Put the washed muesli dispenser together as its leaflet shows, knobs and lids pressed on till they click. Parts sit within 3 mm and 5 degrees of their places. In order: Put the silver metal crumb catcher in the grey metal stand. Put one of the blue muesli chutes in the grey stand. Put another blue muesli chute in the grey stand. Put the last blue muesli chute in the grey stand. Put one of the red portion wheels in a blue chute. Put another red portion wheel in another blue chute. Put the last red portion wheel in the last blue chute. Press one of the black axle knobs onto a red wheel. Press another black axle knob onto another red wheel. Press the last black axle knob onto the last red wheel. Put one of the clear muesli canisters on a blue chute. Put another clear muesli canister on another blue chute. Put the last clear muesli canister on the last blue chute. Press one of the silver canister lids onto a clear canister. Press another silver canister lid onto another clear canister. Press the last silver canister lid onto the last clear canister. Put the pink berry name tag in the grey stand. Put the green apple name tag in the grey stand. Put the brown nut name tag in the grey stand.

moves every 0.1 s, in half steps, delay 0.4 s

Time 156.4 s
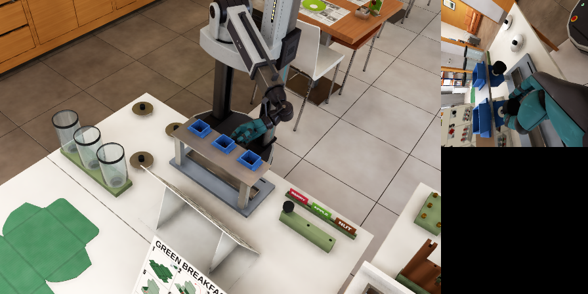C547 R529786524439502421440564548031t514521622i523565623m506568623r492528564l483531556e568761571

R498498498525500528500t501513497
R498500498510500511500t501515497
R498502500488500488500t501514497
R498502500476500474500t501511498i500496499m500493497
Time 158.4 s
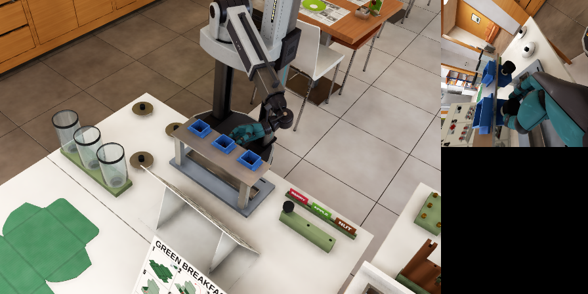C547 R527785521438502422432549555032t514520622i523565623m506568623r492528564l483531556e569766566

R496500499t500502500i500499500m500499500r500500499
Rt500499500i500501500m500501500r499500500l499500500
R498500498r499500500l499500500
Rt500499500i500501500m500501500r500500499l501500500
Ri500502500m500501500r501500500l501500500
R498500500t500497500i500504500m500504500
R498500502t500494500i500510500m500509500r500501504l500500502
R503500506t500492500i500513500m500511500r499501506l500500508
R508500513t500496500l500501511
R513500518t501500500r499502507
R516498522t500502500i500502500r500502506l500501505
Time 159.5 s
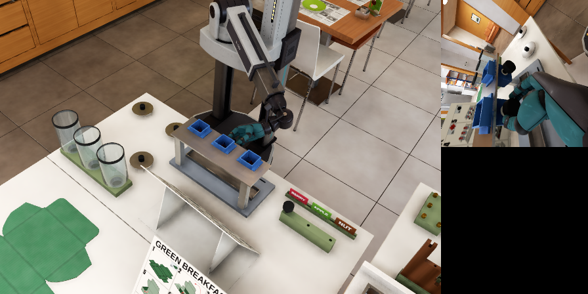C547 R527786521438502422432549555037t514517622i523568623m507571623r492528564l483531556e569766566

R513498520r500501503l500501504
R506500511r500501503
Rt500501500l500501502
Rl500501502
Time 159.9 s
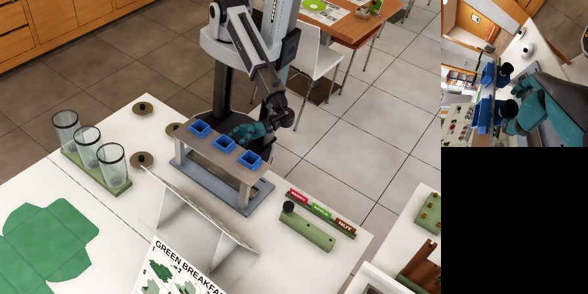C547 R529786524438502421432549555055t515512622i524581623m507582623r492530573l482531565e571766569

hold
hold
Rl500500501
hold
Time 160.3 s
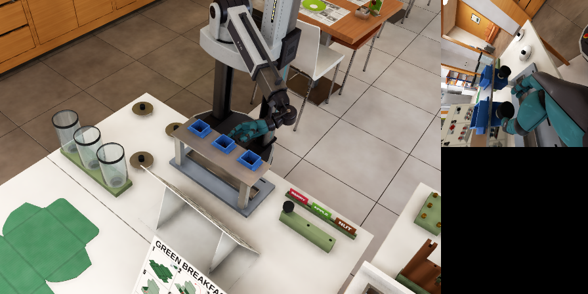C547 R531786526438502421432549555054t515513622i524581623m507582623r492532578l482532569e572766571

hold
R505500503497504492500t500499500i500502500m500501500
R513500504492510487500
R518502499487514480500i500501500
R520504489483516472500
R521504482481518471500
R521506480481518471500
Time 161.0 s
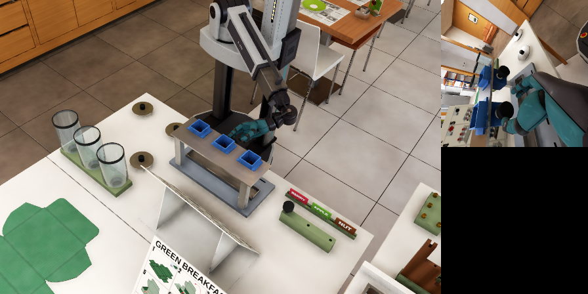C547 R532786527437503423435552555054t515513622i524582623m507582623r491532578l482532570e573765571

R521506478481518469500
R521506476481518469500
R520504474481518471500
R520506474481518471500
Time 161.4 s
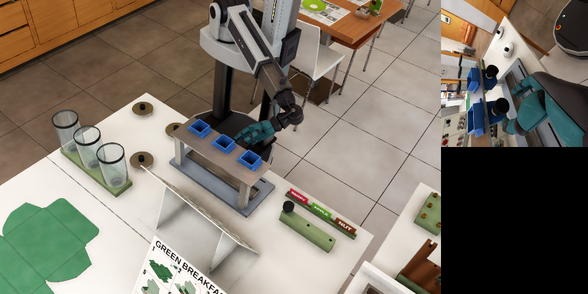C547 R537787525428506431453570554055t515513622i524583623m507583623r491532578l482532570e576761566

R522504474483518468500
R522504474483518468500
R524504474481518471500
R524504472481520471500
